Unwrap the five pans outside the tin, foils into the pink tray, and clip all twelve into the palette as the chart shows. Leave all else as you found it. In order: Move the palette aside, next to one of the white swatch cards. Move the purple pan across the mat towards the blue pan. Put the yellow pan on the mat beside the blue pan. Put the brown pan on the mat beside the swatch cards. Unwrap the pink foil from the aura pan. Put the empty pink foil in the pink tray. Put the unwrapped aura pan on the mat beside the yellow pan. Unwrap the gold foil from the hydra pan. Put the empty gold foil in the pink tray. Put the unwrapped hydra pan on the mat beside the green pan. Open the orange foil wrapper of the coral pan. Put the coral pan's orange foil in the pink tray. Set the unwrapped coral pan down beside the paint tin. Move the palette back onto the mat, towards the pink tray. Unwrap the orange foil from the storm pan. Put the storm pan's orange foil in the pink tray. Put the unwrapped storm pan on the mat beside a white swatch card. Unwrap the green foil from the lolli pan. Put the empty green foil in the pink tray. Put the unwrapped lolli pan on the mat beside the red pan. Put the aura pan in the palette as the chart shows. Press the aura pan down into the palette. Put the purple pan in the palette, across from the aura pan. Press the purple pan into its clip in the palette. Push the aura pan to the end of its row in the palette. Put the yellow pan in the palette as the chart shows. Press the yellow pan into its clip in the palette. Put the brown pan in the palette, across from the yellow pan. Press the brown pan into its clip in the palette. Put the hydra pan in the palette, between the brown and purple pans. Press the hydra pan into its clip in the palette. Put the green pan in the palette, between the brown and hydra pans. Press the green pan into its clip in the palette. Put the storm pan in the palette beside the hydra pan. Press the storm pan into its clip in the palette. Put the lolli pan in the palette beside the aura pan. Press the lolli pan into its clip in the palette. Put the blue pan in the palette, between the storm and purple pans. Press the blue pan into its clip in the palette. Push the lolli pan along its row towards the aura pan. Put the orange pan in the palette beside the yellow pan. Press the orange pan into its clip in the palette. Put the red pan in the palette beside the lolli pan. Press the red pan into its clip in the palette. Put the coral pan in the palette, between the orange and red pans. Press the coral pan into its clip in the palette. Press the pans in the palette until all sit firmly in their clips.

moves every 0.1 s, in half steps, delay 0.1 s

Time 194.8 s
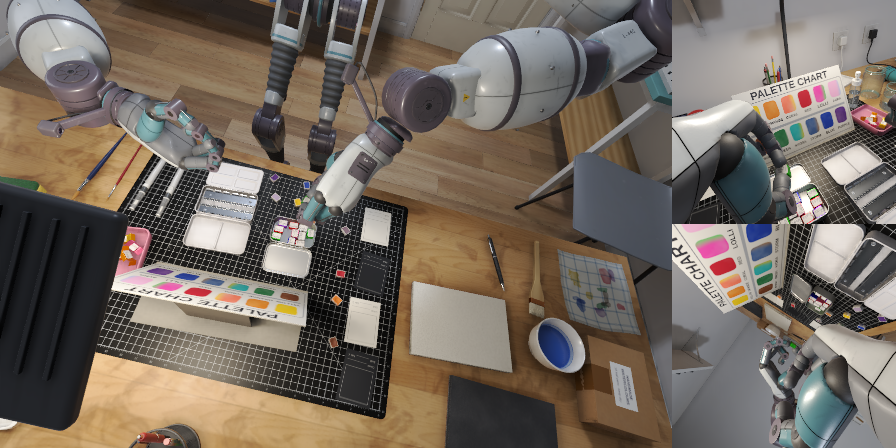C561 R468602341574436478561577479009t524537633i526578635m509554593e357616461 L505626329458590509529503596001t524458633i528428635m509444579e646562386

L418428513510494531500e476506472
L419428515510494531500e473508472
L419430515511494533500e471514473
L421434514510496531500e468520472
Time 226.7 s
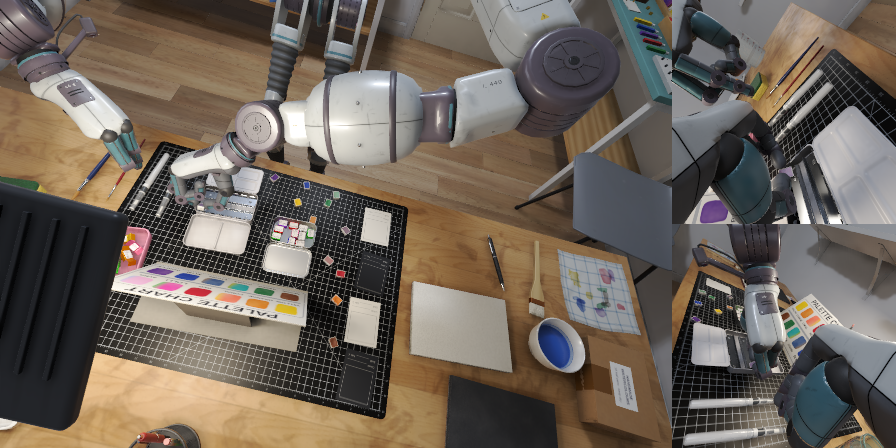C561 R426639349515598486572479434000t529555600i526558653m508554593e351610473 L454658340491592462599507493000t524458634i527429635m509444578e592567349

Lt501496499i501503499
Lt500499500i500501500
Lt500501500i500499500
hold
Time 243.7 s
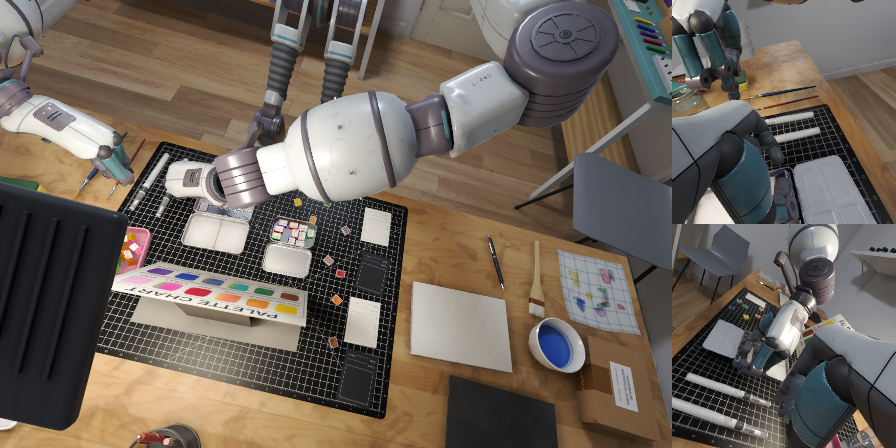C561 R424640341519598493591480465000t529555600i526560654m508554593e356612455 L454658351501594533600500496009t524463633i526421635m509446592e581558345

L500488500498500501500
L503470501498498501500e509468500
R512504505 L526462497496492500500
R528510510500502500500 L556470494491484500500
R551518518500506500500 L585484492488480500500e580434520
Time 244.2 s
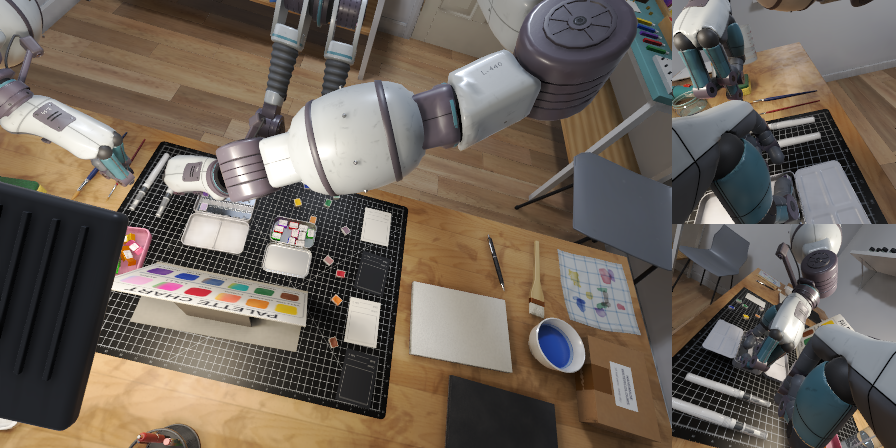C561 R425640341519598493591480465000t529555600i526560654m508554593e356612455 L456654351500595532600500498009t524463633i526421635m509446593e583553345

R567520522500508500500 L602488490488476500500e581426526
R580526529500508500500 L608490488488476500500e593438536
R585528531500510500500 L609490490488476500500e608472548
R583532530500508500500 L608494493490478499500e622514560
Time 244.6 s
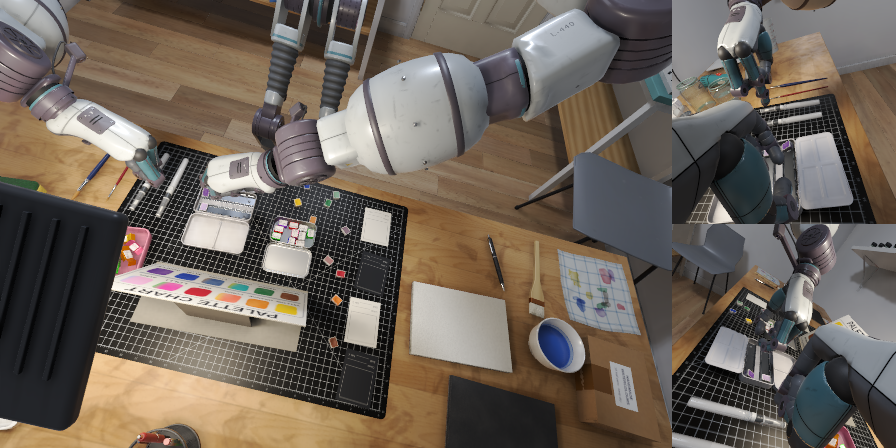C561 R438644345518598493590480460000t529555600i526560654m508554593e358616457 L475651348496597523599501514009t524463633i526421635m509446593e600539350

R571530525499506498500 L606492489488478500500e633542575
R554526518 L596494488487478498500e617542575
R536526515 L584498490489482497500
R517514506 L560494492492486498500
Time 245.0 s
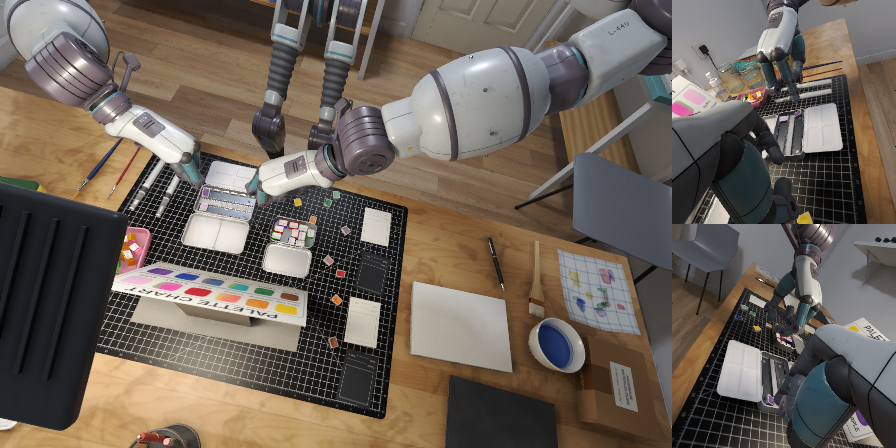C561 R452651351518598492588480456000t529555600i526560654m508554593e362622459 L497650346493599514595503530009t524463633i526421635m509446593e626545365

L543498495495490498500
L524500498
L511500499
hold
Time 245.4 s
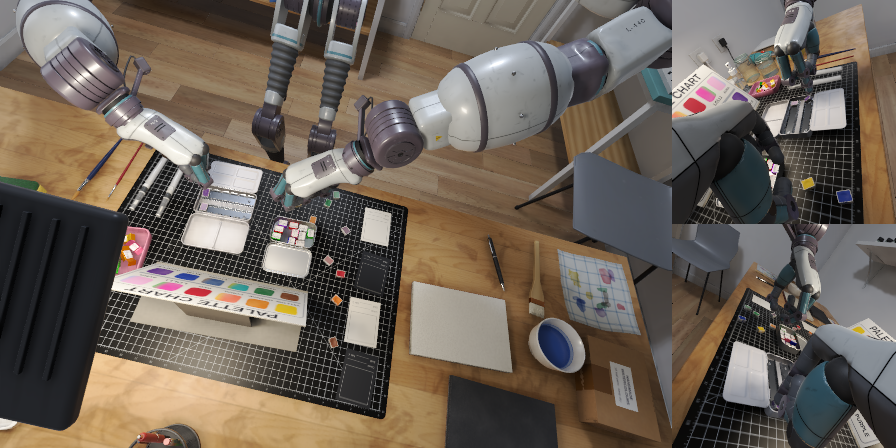C561 R455652352518598492588480456000t529555600i526560654m508554593e363623460 L506649345492599509593504537009t524463633i526421635m509446593e636546373

R500500500
Lt500498500i500501500
R502504499 L494500501497502499500
R503510496 L486500503491508500500t500496499i500503499m500500498
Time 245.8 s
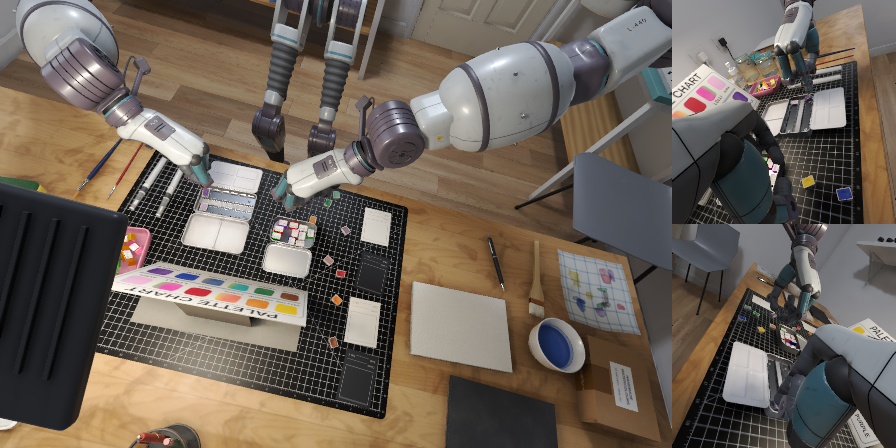C561 R455652352519598492588480456000t529555600i526560654m508554593e363623460 L507649344493599509593504537009t524463633i526421635m509446593e636546373

R501514497501500502500 L475502505487514501500t500499500i500501500m500500501
R499512498 L469502506482518501500t500499499i500502499m499500500
R499510498 L463502507479522503500t501498499i501503499m500500497
R499508498 L461502508476524502500t500501500i500500501m500500501
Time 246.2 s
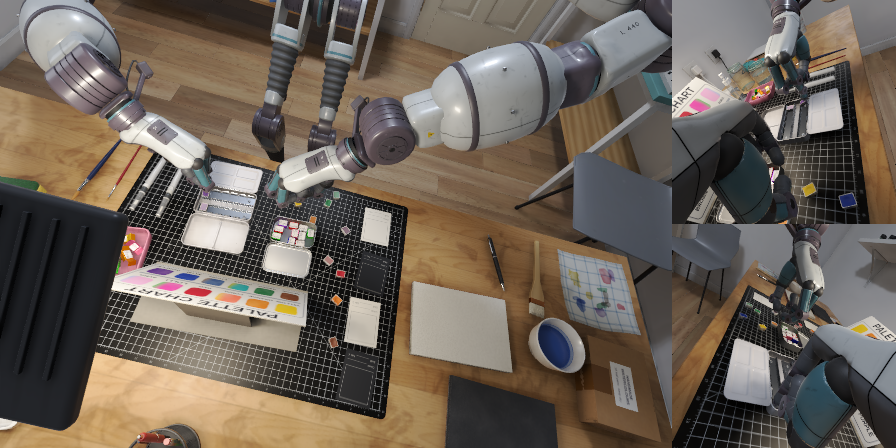C561 R455654351518598492588480456000t529555600i526560654m508554593e364624459 L502649345493600501596507529005t524460633i526423635m509446593e633548371

R498510496 L458502507476524502500i500499501e478510480
R500510496 L458502507474524503500m500500502
R498508496 L463502507477524504500
R499506498 L467504507480520502500
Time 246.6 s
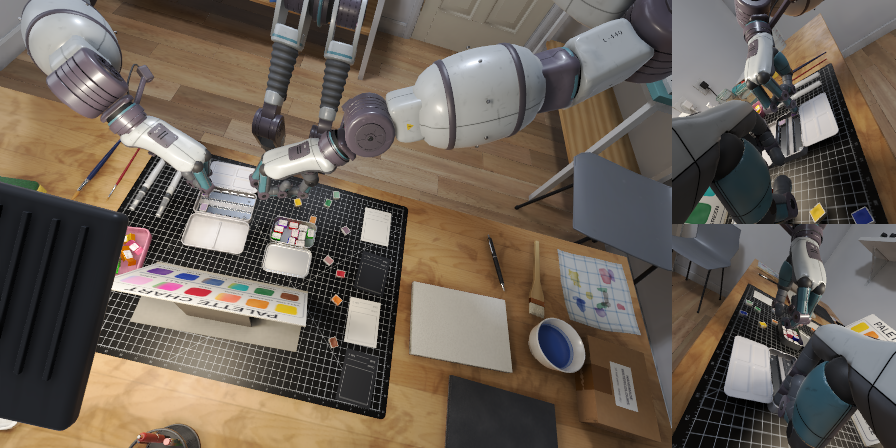C561 R455656351518598492588480456000t529554600i526560654m508554593e364624459 L494649346490598485599512510006t524461633i527423635m509446593e628550367

R499508498 L474502503485516502500
L482502501489512501500
L489502501494506501500
L496502500
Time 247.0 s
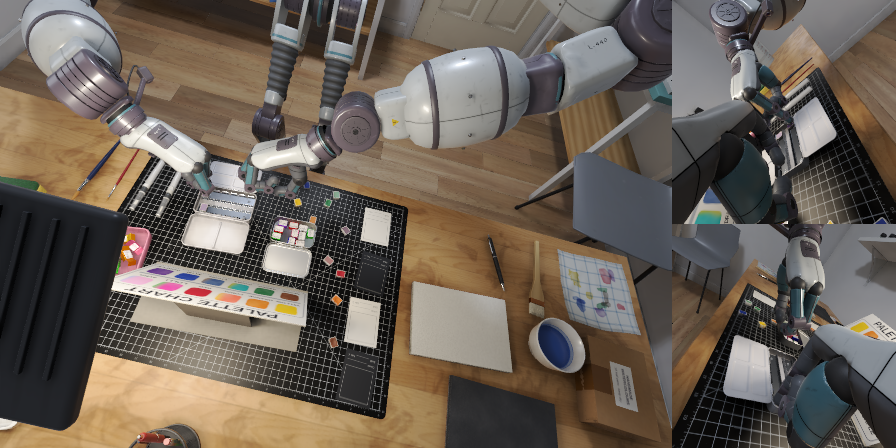C561 R455656350518598492588480456000t529554600i526560654m508554593e365624459 L488649346486596475599513497006t524461633i527423635m509446593e625553364

L500500500498500501500
hold
hold
hold
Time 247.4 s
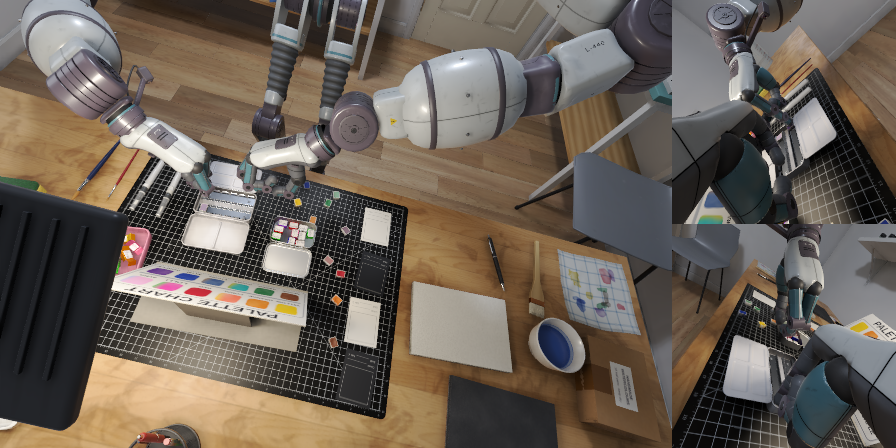C561 R455656350518598492588480456000t529554600i526560654m508554593e365624459 L488649346486595474599514496006t524461633i527423635m509446593e625554365

R499490498500502500500 L487514501
R501474493500506500500 L473528501
R504476475500520500500 L467540502
R507492459500532500500 L471542502
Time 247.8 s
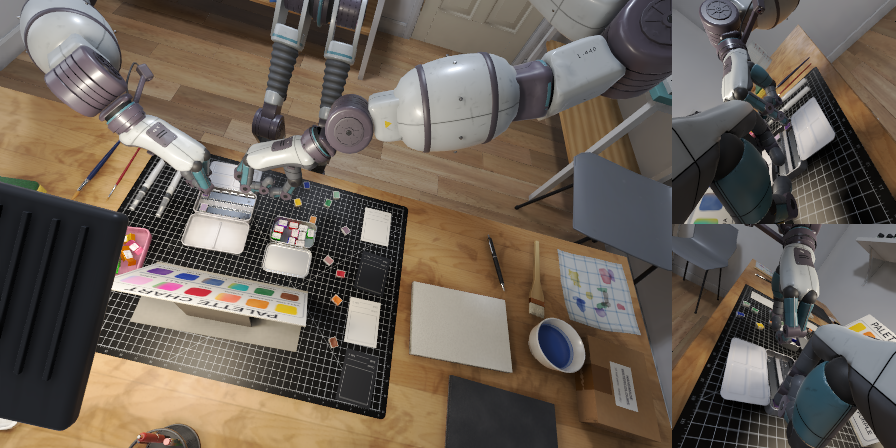C561 R455654350518598492587480455000t529554600i526560654m508554593e364624459 L485652347486595474599514496006t524461633i527423635m509446593e623557363

R518504458498534501500 L483540502
R525504463498528501500 L494532501
R529508477498516501500 L501520502
R526512490
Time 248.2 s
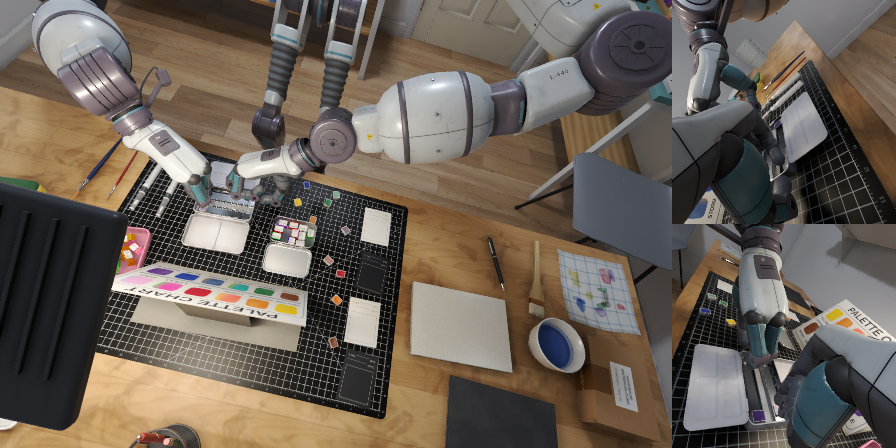C561 R458653341516598488575481437000t529554600i526560654m508554593e369628456 L481660347486595474599514496006t524461633i527423635m509446593e619564362

R515510498 L500500500
hold
hold
hold
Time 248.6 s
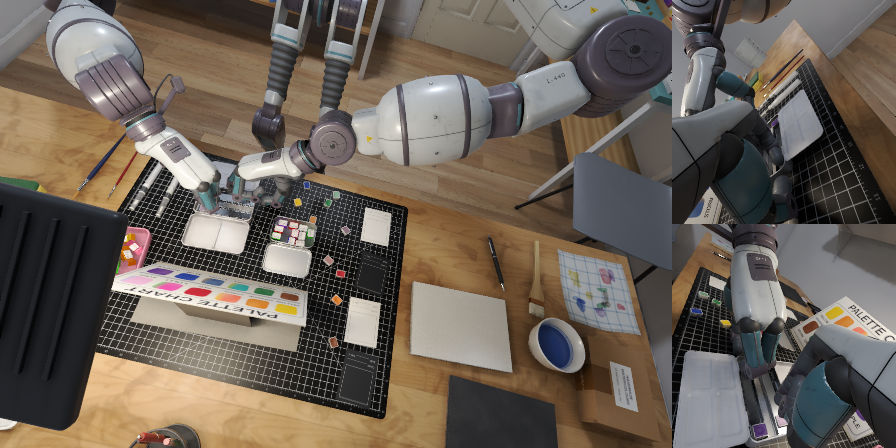C561 R461655340515598487574480435000t529554600i526560654m508554593e372630455 L481661347485595474599514496006t524461633i527423635m509446593e619565362

R500506500 Lt500498500i500502500
R500512500 Lt500494500i500505500
R500514500
R500512500 Li501505500
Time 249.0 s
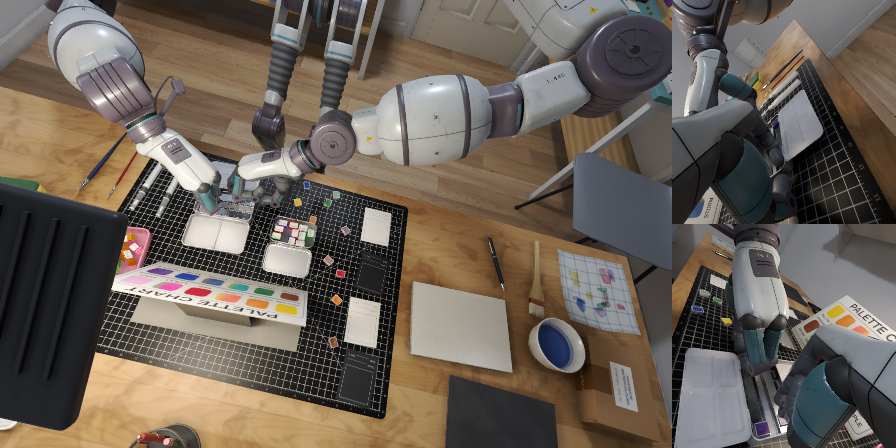C561 R461656340515598487574480435000t529554600i526560654m508554593e372631455 L481661347485595474599514496002t524458633i527425636m509446593e619565362

R500510500 Lt500498500i501505500
R500508500 Lt500498500i501505500
R500506500 Lt500497500i500505500
Lt500496500i500505500
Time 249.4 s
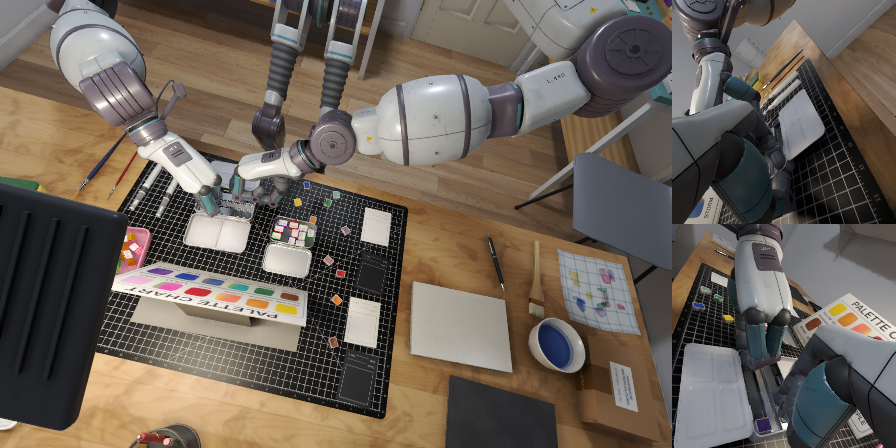C561 R461658340515598487574480435000t529554600i526560654m508554593e372631456 L481661347485595474599514496000t524454633i528431636m509446593e619565362

R500504500 Lt500496500
Lt500501500i500501499
Lt501498498i501503497m500500499
Lt501495497i501506496m500501496
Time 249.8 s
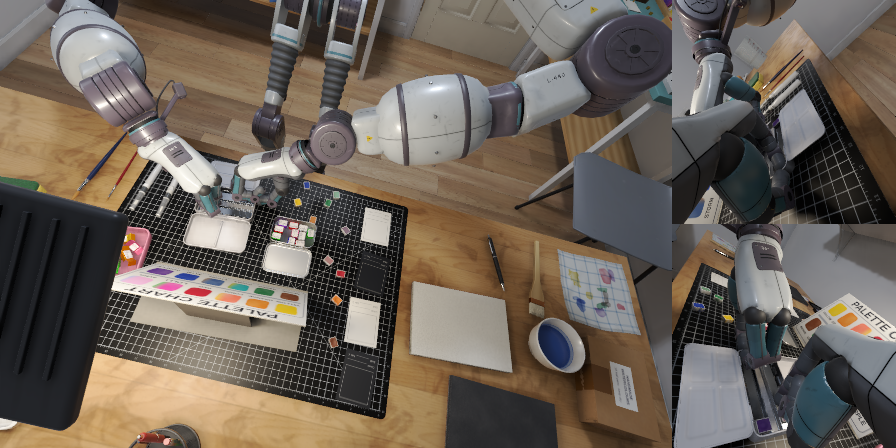C561 R461658340515598487574480435000t529554600i526560654m508554593e372631456 L481661347485595474599514496000t524453633i527433636m509446593e619565362

hold
Lt500497499i501504499m500500496
Lt500498499i500503499m500500496
Lm500500496
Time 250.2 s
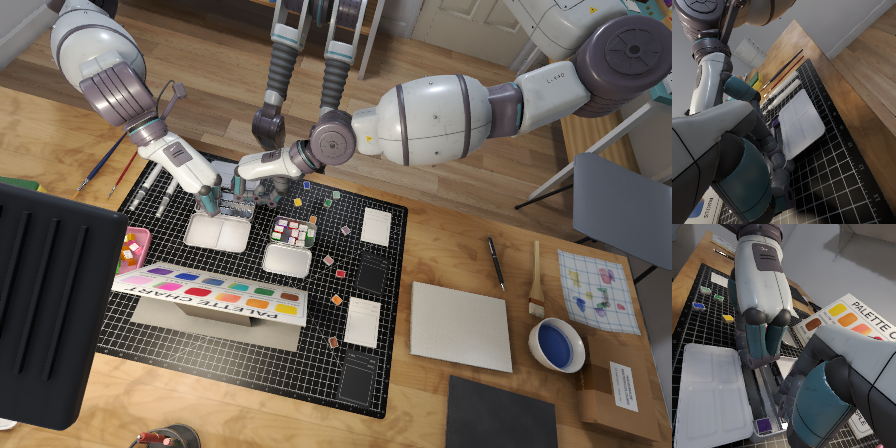C561 R461658340515598487574480435000t529554600i526560654m508554593e372631456 L481661347485595474599514496000t524452633i528434635m509446588e619566362

R498502501 Lm500500496
R498498501 Lt500497499m500500496
R496498502
R494498501 Lm500499497
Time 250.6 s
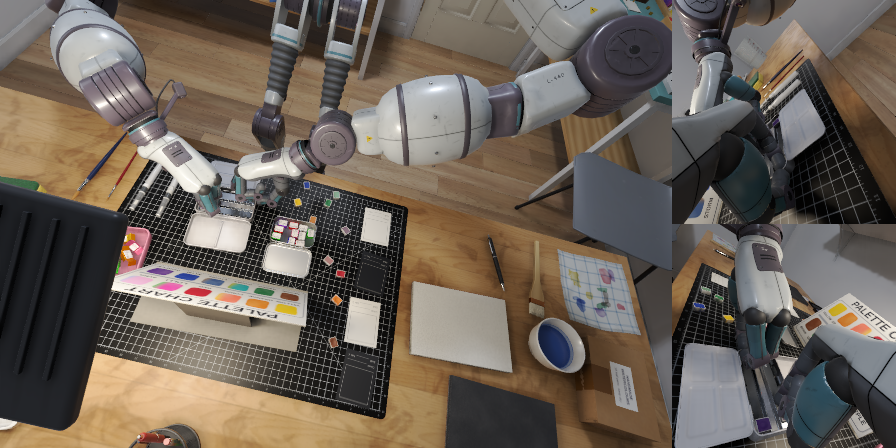C561 R461658340515598487574480435000t529554600i526560654m508554593e372631456 L481661347485595474599514496000t524452633i528434635m509446583e619565362

R491498500
R491498500 Li501504498
R490500499 Lt501496498i501505497m500499498
R490500499 Li501506497
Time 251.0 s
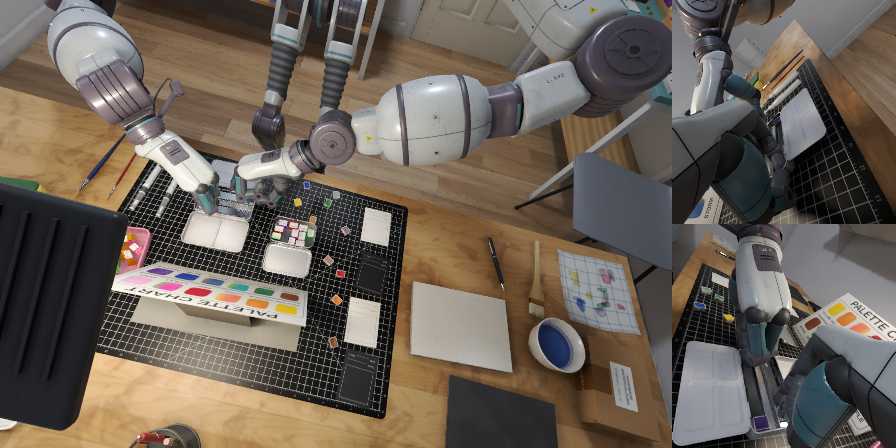C561 R460658341515598487574480435000t529554600i526560654m508554593e371630456 L481661347485595474599514496000t524451633i528434636m509445580e619565362

R490500499i500498499 Lt501495497i501507496
R490500499 Lt501495497i502508495
Lt501494497i502509495
Lt500496498i501506497
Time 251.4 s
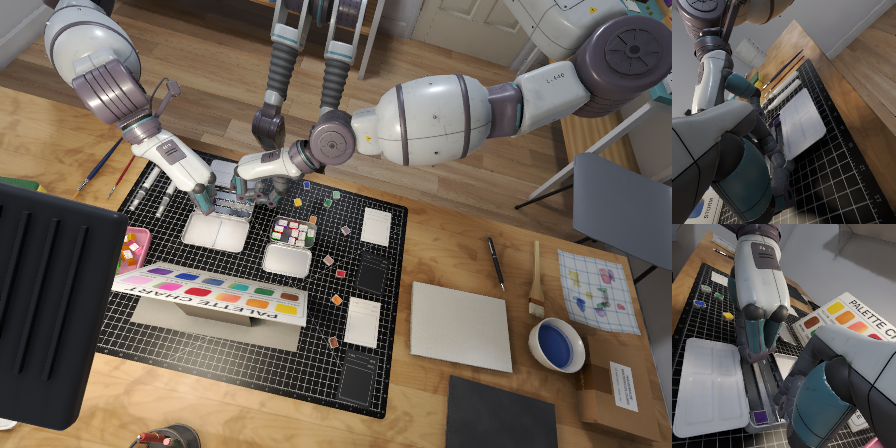C561 R458658341515598487574480435000t529554600i526559653m508554593e371630457 L481661347485595474599514496000t524451632i528434635m509444579e619565362

Ri500501500 Lt500497499i500505498
Li501506497
Lt501498499i501504498
Ri500501500
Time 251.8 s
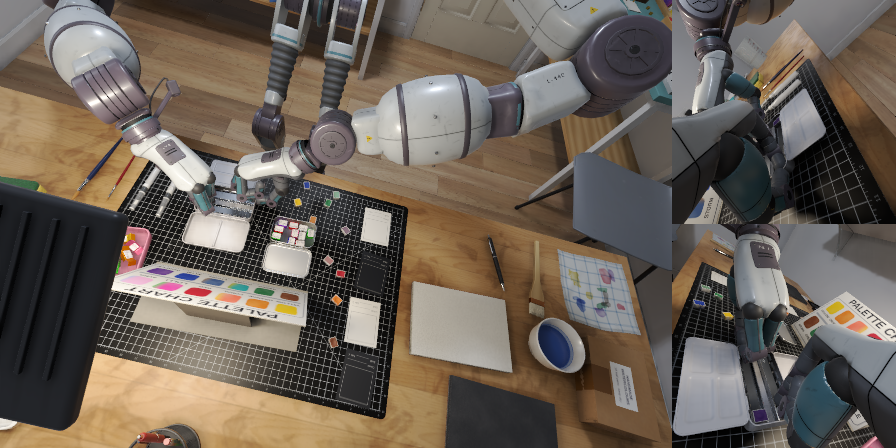C561 R458658341515598487574480435000t529554600i526559653m508554593e370630457 L481661347485595474599514496000t524451632i528434636m509444579e619565362

Ri500502500
Lt500498499m500500501
R498500501i499502500
R496500500
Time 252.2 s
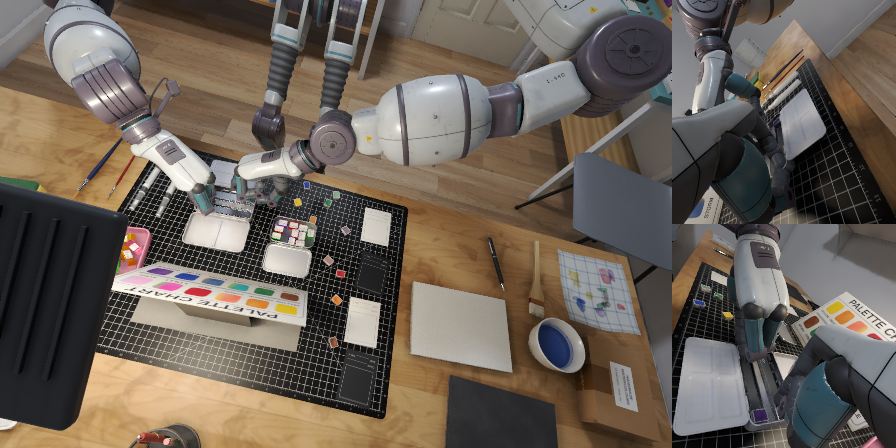C561 R458658341515598487574480435000t529554600i526559653m508554593e370630457 L481661347485595474599514496000t524452632i528434636m509444579e619565362

Ri499502500
R497500499i499503500
hold
R500498500 Lt500497499
